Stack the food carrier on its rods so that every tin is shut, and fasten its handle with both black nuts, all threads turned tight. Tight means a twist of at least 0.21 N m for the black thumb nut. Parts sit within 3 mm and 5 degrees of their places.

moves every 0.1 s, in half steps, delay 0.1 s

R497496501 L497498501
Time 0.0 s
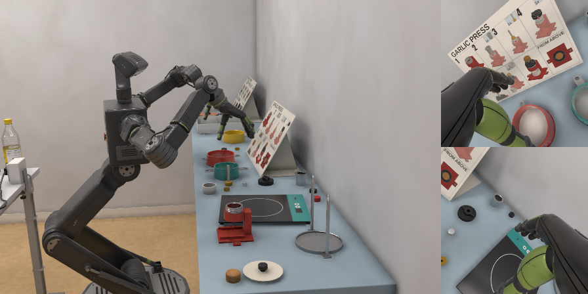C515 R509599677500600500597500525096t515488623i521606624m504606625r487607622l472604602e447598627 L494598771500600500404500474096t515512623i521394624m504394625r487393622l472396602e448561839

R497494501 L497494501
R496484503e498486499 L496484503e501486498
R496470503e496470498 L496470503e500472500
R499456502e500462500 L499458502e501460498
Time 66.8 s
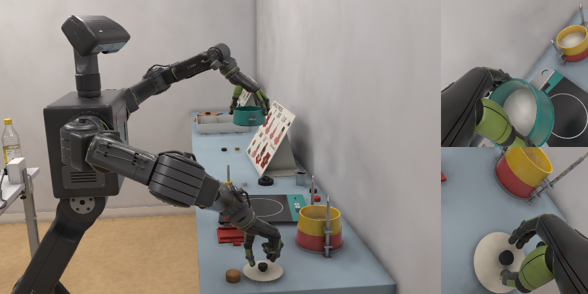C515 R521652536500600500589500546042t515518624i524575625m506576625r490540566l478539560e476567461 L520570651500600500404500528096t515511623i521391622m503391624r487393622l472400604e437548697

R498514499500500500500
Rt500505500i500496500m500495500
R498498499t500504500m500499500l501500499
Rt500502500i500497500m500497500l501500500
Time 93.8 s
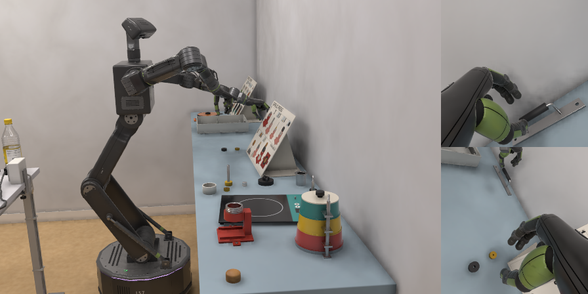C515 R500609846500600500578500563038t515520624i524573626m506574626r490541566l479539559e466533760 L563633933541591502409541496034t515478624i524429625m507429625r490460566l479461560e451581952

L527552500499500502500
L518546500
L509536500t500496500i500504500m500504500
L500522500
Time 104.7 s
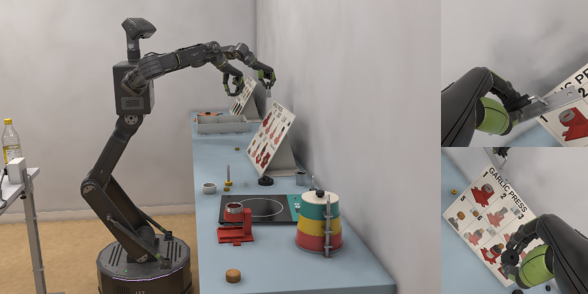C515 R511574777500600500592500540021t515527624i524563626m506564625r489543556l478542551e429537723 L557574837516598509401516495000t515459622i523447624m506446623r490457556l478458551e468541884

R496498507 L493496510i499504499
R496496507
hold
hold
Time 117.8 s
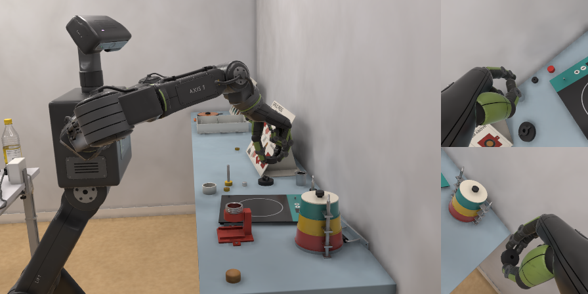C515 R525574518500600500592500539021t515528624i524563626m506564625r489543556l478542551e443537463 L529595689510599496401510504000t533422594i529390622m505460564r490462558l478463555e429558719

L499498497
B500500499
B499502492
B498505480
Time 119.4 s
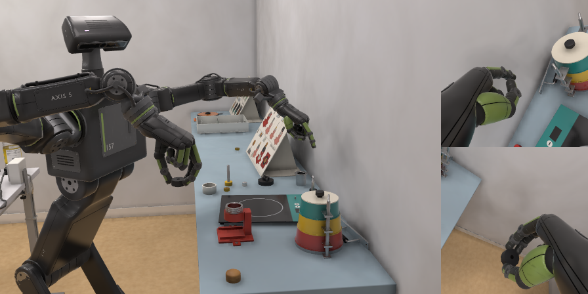C515 R469574482500600500599500485021t515528624i524563626m506564625r489543556l478542551e370537478 L561595626506599492417510555000t533422594i529390622m505460564r490462558l478463555e492558704

B498506473
B499503487
hold
hold
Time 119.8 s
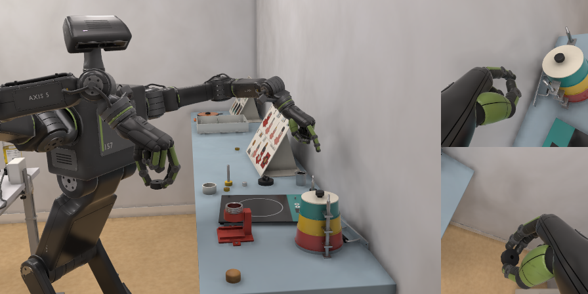C515 R463574480500600500598500480021t515528624i524563626m506564625r489543556l478542551e364537482 L562595619506599492420510559000t533422594i529390622m505460564r490462558l478463555e497558700

hold
hold
hold
L506518496
L513542491
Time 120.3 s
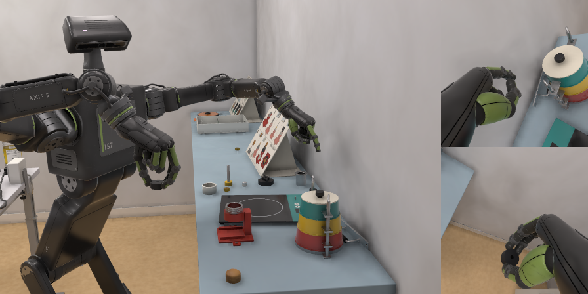C515 R463574480500600500598500480021t515528624i524563626m506564625r489543556l478542551e364537482 L562595619506599492420510559000t533422594i529390622m505460564r490462558l478463555e497558701

L521566486
L527576482
L528582480
L529586483
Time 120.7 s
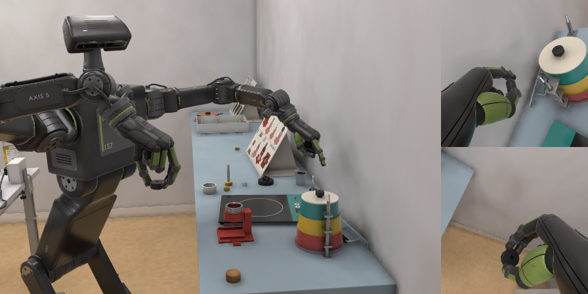C515 R463574480500600500598500480021t515528624i524563626m506564625r489543556l478542551e364537482 L567608616506599492420509559000t533422594i529390622m505460564r490462558l478463555e500560697

L529586483
L529584483500502500500
L528584480
L527580482e521526454
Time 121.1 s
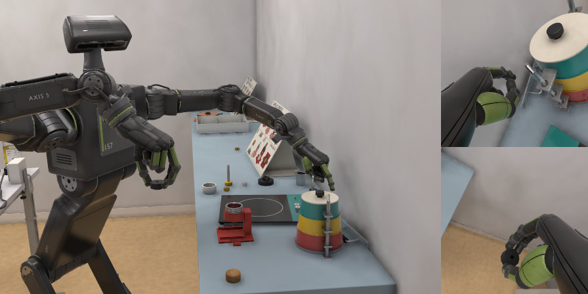C515 R463574480500600500598500480021t515528624i524563626m506564625r489543556l478542551e364537482 L575629612505600492420509560000t533422594i529390622m505460564r490462558l478463555e506568686

L523568485
L517550488
L507526495
hold
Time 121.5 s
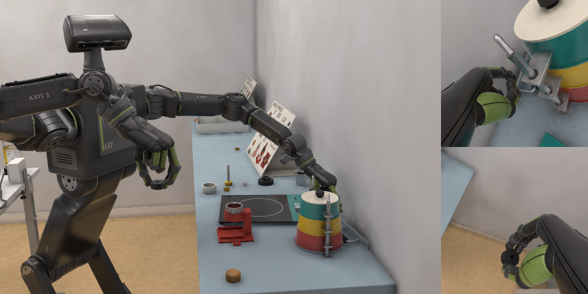C515 R463574480500600500598500480021t515528624i524563626m506564625r489543556l478542551e364537482 L580642608505600492420509560000t533422594i529390622m505460564r490462558l478463555e509572680

hold
hold
hold
hold
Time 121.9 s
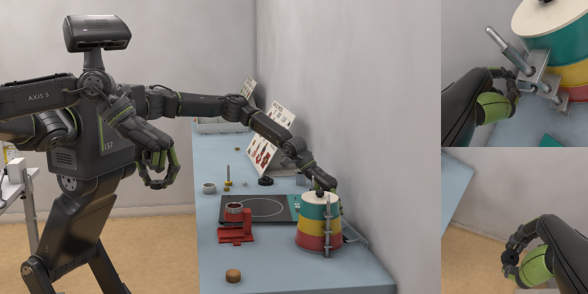C515 R463574480500600500598500480021t515528624i524563626m506564625r489543556l478542551e364537482 L580643608506600492420509560000t533422594i529390622m505460564r490462558l478463555e509572679

L498498499
Rt504524492m500489496 L499498497
hold
hold
hold
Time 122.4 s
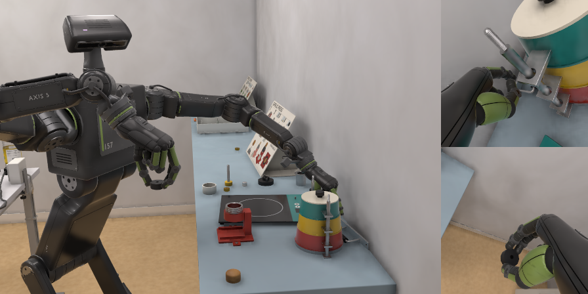C515 R463574480500600500598500480021t516527624i524563626m506564626r489543556l478542551e364537482 L581643608506600492420509560000t533422594i529390622m505460564r490462558l478463555e509572679

L501516494
L504536488
L504538488
L503530495
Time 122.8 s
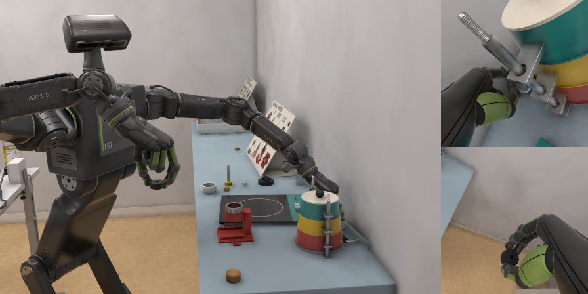C515 R463574480500600500598500480021t516527624i524563626m506564626r489543556l478542551e364537482 L581648606505600492420509560000t533422594i529390622m505460564r490462558l478463555e510574676

L499526497
L497524501
L496522500
L497520501
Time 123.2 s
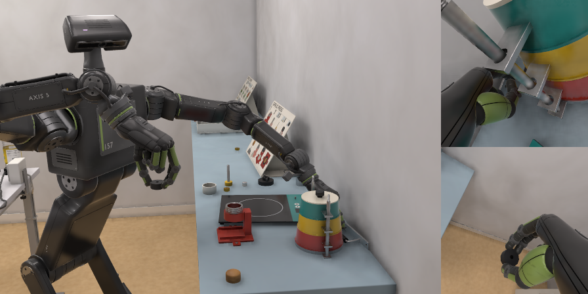C515 R463574480500600500598500480021t516527624i524563626m506564626r489543556l478542551e364537482 L582654605506599492420510560000t533422594i529390622m505460564r490462558l478463555e510578673

L497512501
hold
hold
hold
hold
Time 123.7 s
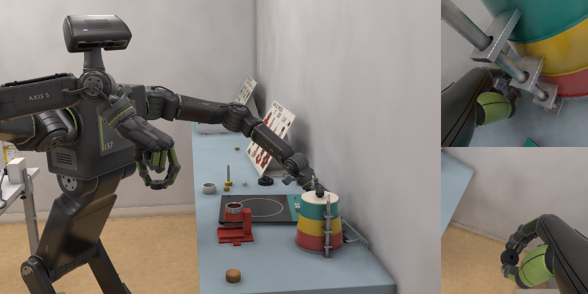C515 R463574480500600500598500480021t516527624i524563626m506564626r489543556l478542551e364537482 L582657605506599492420510560000t533422594i529390622m505460564r490462558l478463555e510579672

hold
L497498510
L497498519
Rt502523493m499490496 L498498526
L496496531
L494496539
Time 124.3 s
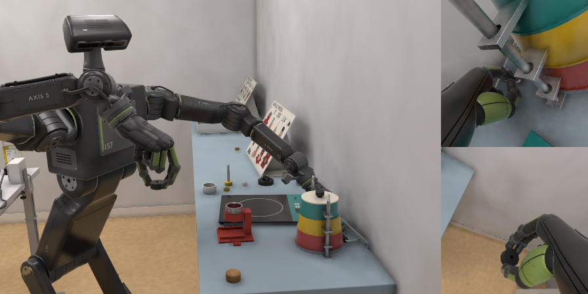C515 R463574480500600500598500480021t516527624i524563626m506564626r489543556l478542551e364537482 L582657609506599492420510559000t533422594i529390621m505460564r490462558l478463555e509579676

Rt502517495i498491497m500493497 L494496548
Rt502516495m500494498 L495498551i499501500
L496498549e492488525
Rt502517495i498490497m500493497 L495496538e496482518
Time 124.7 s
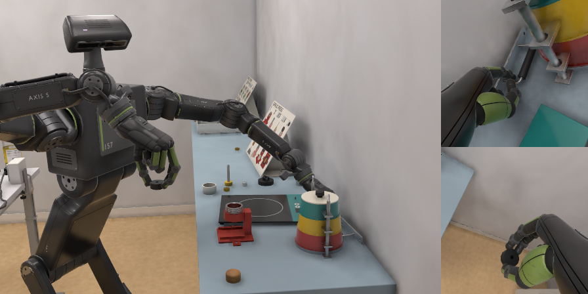C515 R463574480500600500598500480021t516527624i524563626m506564626r489543556l478542551e364537482 L581657618506599492420510559000t533422594i529390621m505460564r490462558l478463555e507578681

Rt502519495i498489497m500492497 L496496521e498488508
Rt502520494i498488496m500491497
Rt502521494 L497498501
Rt502520494
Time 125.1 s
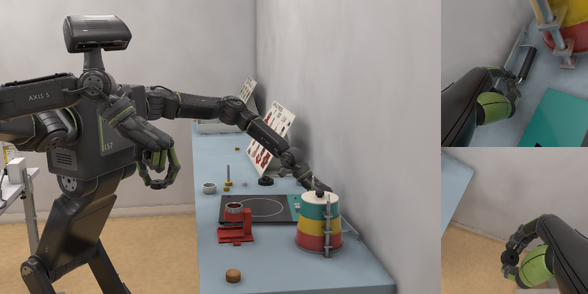C515 R463573480500600500598500480021t516527624i524563626m506564626r489543556l478542551e364537482 L581657623506599492420510559000t533422594i529390621m505460564r490462558l478463555e506575684

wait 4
L497498501
Li500500501
hold
hold
L493494505503490504500i500501500
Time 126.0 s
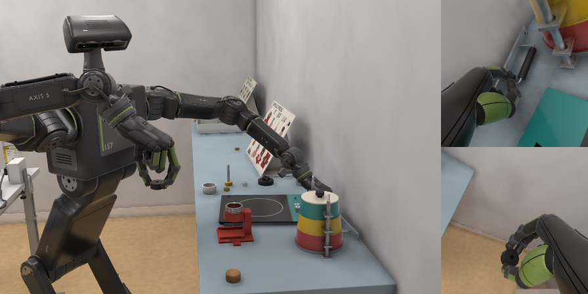C515 R463574480500600500598500480021t516527624i524563626m506564626r489543556l478542551e364537482 L580657623506599492420510559000t533422594i529389622m505460564r490462558l478463555e506575684

L487492512507480508500i500502500
L487490522509476509500i500501500
L488490532507474508500i500499499
L490488538507476508500i500499499
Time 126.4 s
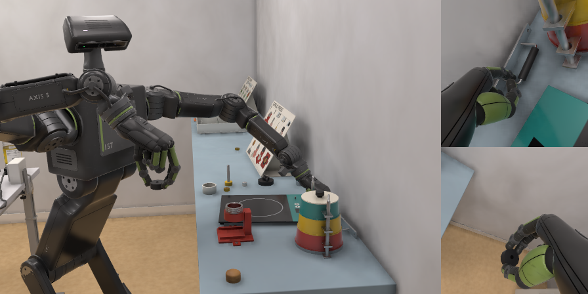C515 R463574480500600500598500480021t516527624i524563626m506564626r489543556l478542551e364537482 L578656627501600497412502548000t533422594i529390622m505460564r490462558l478463555e506572686

L490488538509476509500
L490490538509476509500
L490490538509476509500i499501500
L489492539509476509500i499501501
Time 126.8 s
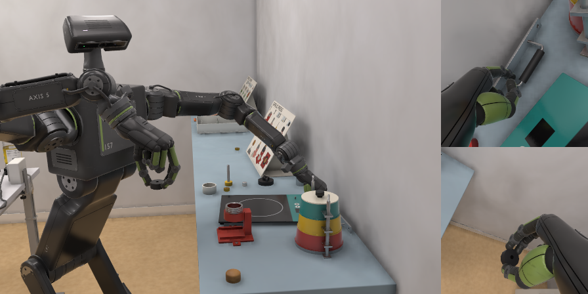C515 R463574480500600500598500480021t516527624i524563626m506564626r489543556l478542551e364537482 L576654635495600502406495533000t533422594i529389621m505460564r490462558l478463555e505571688

L491492540507478508500i499502501
L494494539504488504500
Rt501519494i498489496 L494496539
L495498533i499500500
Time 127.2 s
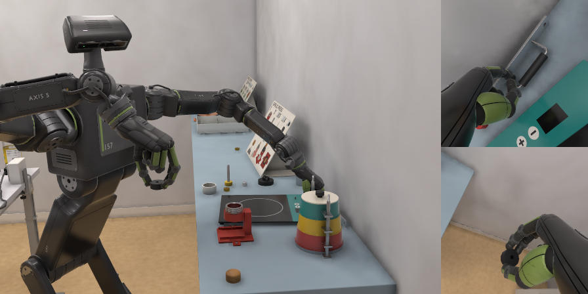C515 R463574480500600500598500480021t515527624i524563626m506564626r489543556l478542551e364537482 L575653644489599506402488518000t533422594i529391621m505460564r490462558l478463555e503569692

L496498525
hold
Rt503520494m500491496
Li500499500
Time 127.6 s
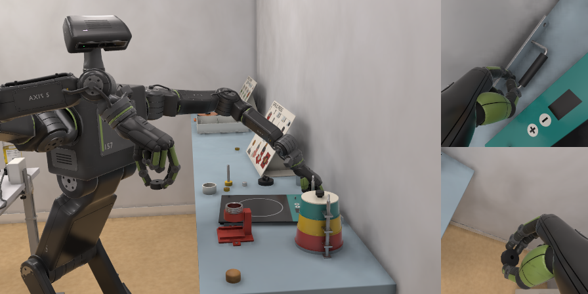C515 R463574480500600500598500480021t515527624i524563625m506564626r489543556l478542551e364537482 L574653649489599506402488518000t533422594i528391621m505460564r490462558l478463555e502569694

hold
L497494501i501500500
Rt502521494 L498480499
L500464496500498500500
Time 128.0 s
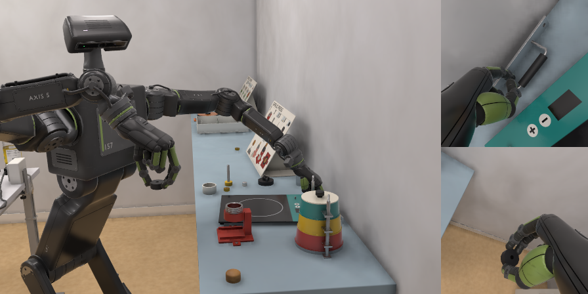C515 R463574480500600500598500480021t515527624i524563625m506564626r489543556l478542551e364537482 L574653649489599506402488518000t533422594i528390621m505460564r490462558l478463555e502569694

L500456491501496498500
L499454484500494496500
L501456471498486490500
L502462461496476487500
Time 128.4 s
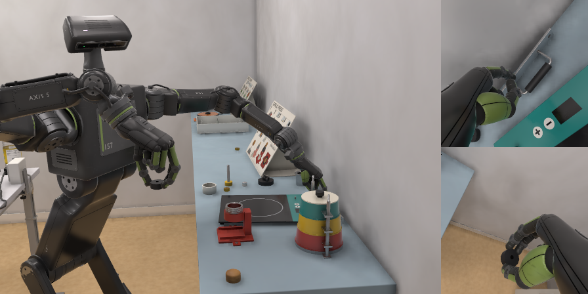C515 R463574480500600500598500480021t515527624i524563625m506564626r489543556l478542551e364537482 L574644646491599505401491514000t533422594i529390621m505460564r490462558l478463555e501566695

L503464454495472484500
L504464453496472482500e516494477
L501468458497476483500e517492475
L500472464496480487500
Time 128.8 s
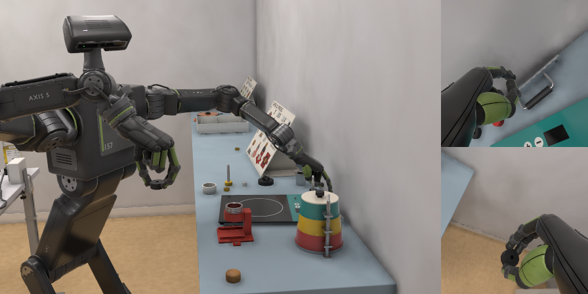C515 R463574480500600500598500480021t515527624i524563625m506564626r489543556l478542551e364537482 L576637637501600502400501496000t533422594i529390621m505460564r490462558l478463555e503566692

L498484481497488492500
hold
hold
hold
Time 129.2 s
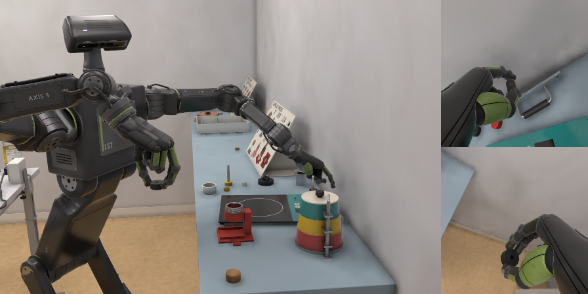C515 R463574480500600500598500480021t515527624i524563625m506564626r489543556l478542551e364537482 L576634632508600500401508487000t533422594i529390621m505460564r490462558l478463555e505565690

hold
hold
Lt500507508i499500501m500501504
Lt497528524i497501501m500501522r500500502
Lt491557531i496503502m500474552r500499504l501500501
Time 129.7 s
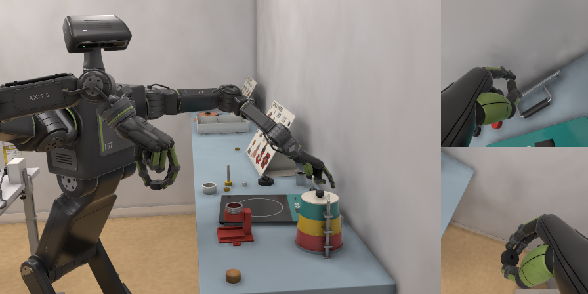C515 R463574480500600500598500480021t515527624i524563625m506564626r489543556l478542551e364537482 L576634632507600500401507487000t533426599i528390622m505461567r490462558l478463555e505565690

Lt487571521i496504502m501441554r500498506l501499503
Lt485562506m501442535
Lt490538497m501462508r500499503l501500502
Lm501482499r500500502l500500501
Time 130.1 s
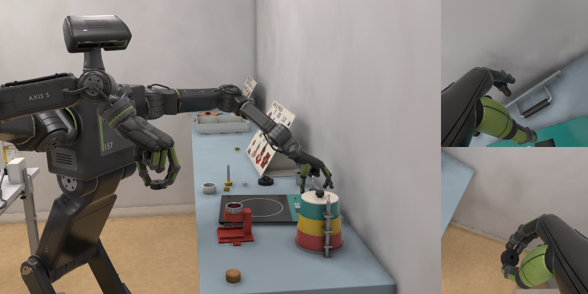C515 R463574480500600500598500480021t515527624i524563625m506564626r489543556l478542551e364537482 L576634632507600500401507487093t517506625i524394624m506403626r490460564l479462557e505565690

Lm500491499l500500501
Lm500495500
Lt500498500i500501500m500502500l501499502
Lt500484501i500516501m500512500
Li500516501m500512500
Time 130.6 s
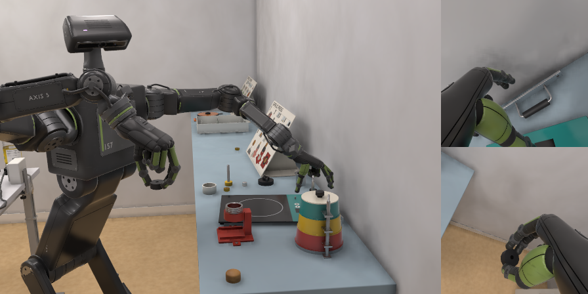C515 R463574480500600500598500480021t515527624i524563625m506564626r489543556l478542551e364537482 L576634632507600500401507487096t515511623i524395624m506395625r490460566l478462559e505565690

Lt499486500i500514500m500512500
Lt499487500i500513500m500512500
Lt500492500i500506500m500512500
Lt500493500i500506500m500506500
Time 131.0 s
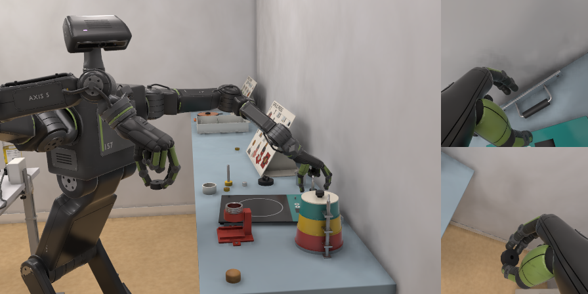C515 R463574480500600500598500480021t515527624i524563625m506564626r489543556l478542551e364537482 L576634632507600500401507487064t515492624i524414625m506411625r490460566l479461560e505565690

Lt500497500m500505500
Lt500497500m500501500l500500499
Lt500493499i500504500m500503499r500499498l500500498
Lt500498500i500501500m500501500r500499500l500500499
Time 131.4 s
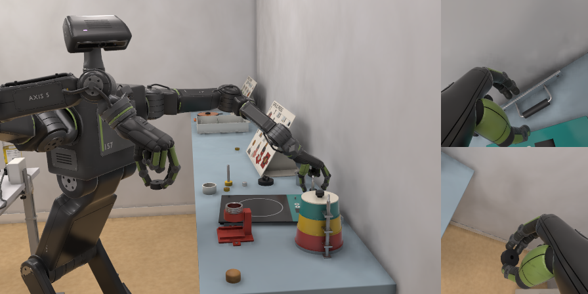C515 R463574480500600500598500480021t515527624i524563625m506564626r489543556l478542551e364537482 L576634632507600500401507487051t515486624i524420625m506419625r490460566l479461560e505565690

Lt500502500m500501500r500500501l500500501
hold
hold
L506510501t500493500i500507500m500507500
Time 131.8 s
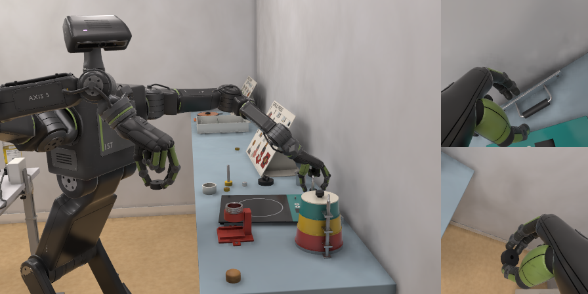C515 R463574480500600500598500480021t515527624i524563625m506564626r489543556l478542551e364537482 L576634632507600500401507487049t515485624i524421625m506420625r490460566l478461560e505565690

L513522500t500498500i500501500m500501500
L515526501t500493500i500503500m500502500r500500498l501500499
L517524502t500497500i500504500m500505500r500499500
L516524504500500500500t500497500m500505500
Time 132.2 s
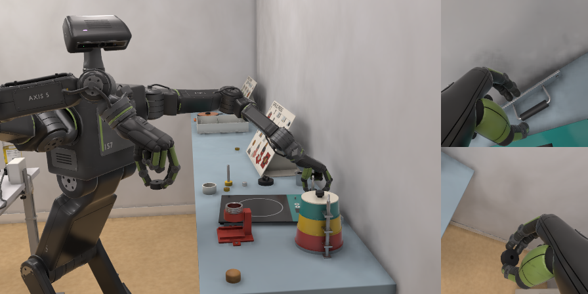C515 R463574480500600500598500480021t515527624i524563625m506564626r489543556l478542551e364537482 L579638632507600501401507487043t515481624i524424625m506423625r490460566l479461560e506567687

L513524502t500497500i500504500m500505500r500500501
L506512501t500497500i500504500m500504500l500500501
L502502501500500500500t500497500
Lt500497500r500500499l500499500
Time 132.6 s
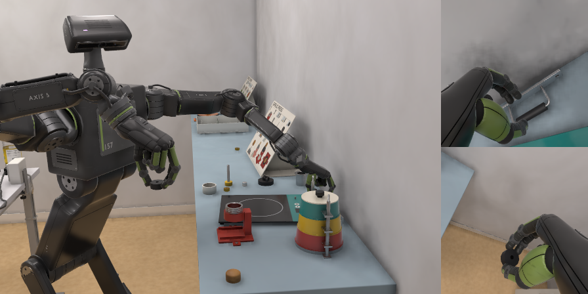C515 R463574480500600500598500480021t515527624i524563625m506564626r489543556l478542551e364537482 L582643633507600501401507487032t515477624i524430625m506429625r490460566l479461559e507569685

Lt500499500r500500499l500499500
Lt500496500i500502500m500502500l500500499
Lt500501500i500499500m501500500l500501500
L497500501t500501500i500499500r500500501
L497518501t500501500m500499500
